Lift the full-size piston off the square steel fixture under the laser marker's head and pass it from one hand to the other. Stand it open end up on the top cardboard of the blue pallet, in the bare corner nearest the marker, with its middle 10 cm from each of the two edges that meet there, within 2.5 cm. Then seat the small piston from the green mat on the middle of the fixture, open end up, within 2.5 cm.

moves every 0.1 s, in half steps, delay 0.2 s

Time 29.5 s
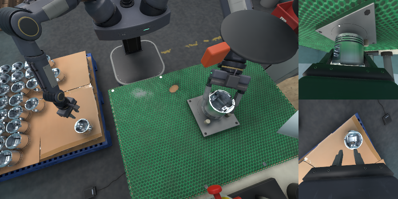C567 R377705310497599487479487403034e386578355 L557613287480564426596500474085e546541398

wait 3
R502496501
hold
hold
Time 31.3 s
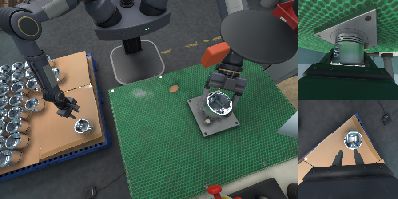C567 R377705310497599487479487403034e386578355 L557616287480564426596500474085e546542396

hold
hold
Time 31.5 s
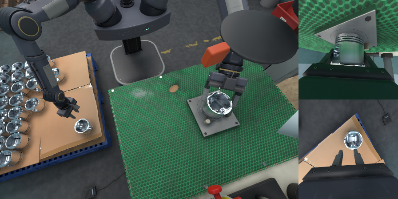C567 R377705310497599487479487403034e386578355 L557616287480564426596500474085e546542397

hold
L499498502500500500525
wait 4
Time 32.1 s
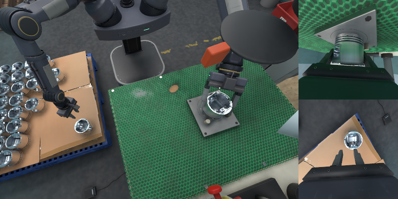C567 R377705310497599487479487403034e386578355 L557616287480564426596500474096e546542397

L501500502
hold
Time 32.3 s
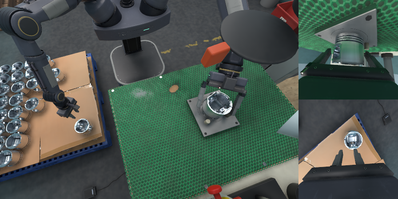C567 R377705310497599487479487403034e386578355 L557616287480564426596500474110e546542397

L504496507
L504492516
L507486527
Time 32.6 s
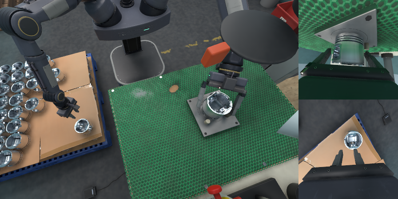C567 R377705310497599487479487403034e386578355 L557616287480564426596500474110e546542397

L511480539
L515470555
